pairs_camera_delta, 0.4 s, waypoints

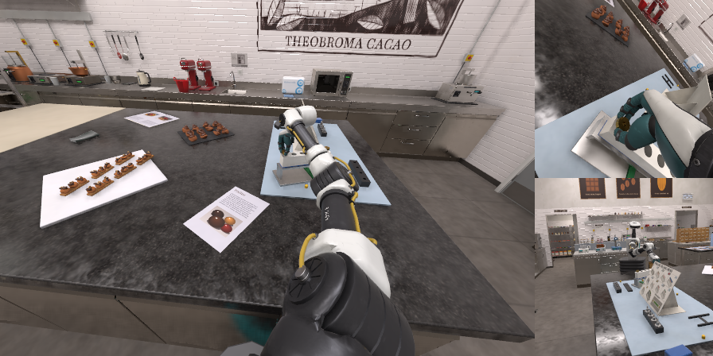R 82 -128 858, -3 81 58, -38 -55 74, 19, tips 16 30 124, 23 63 125, 6 65 125, -10 40 63, -21 40 56. Base. Head -58 34. Camera 563, 3 -81 -58

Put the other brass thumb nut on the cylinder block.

position x=+1 y=+0 z=+1 rotation rx=-1.1 ry=+26.6 rz=+19.6 grip=-15 thumb thumb_x=+1 thumb_y=+19 thumb_z=-7 index index_x=-2 index_y=-9 index_z=-3 middle middle_x=+0 middle_y=-11 middle_z=-4 ring ring_x=+0 ring_y=+0 ring_z=-4 little little_x=+0 little_y=+0 little_z=-3 | base forward=+0 left=+0 turn_left=+0.0
